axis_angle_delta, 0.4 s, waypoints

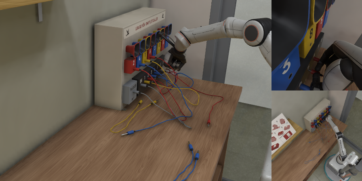R 788 -435 78, 43 10 -90, 10 -99 -6, 0, tips 24 52 155, 26 78 157, 9 64 89, -14 61 80, -31 60 73. Base. Camera 173 1243 684, 39 -84 -37, -90 -43 4

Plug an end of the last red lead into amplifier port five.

position: 0.7 0.2 0.0; rotation: 0.22 -0.07 0.97 0.4; thumb: 0.4 2.3 -1.3; index: 0.5 -2.3 -1.4; middle: 0.0 0.0 0.0; ring: 0.0 0.0 -0.1; little: 0.1 0.0 0.0
base: 0.0 0.0 0.0
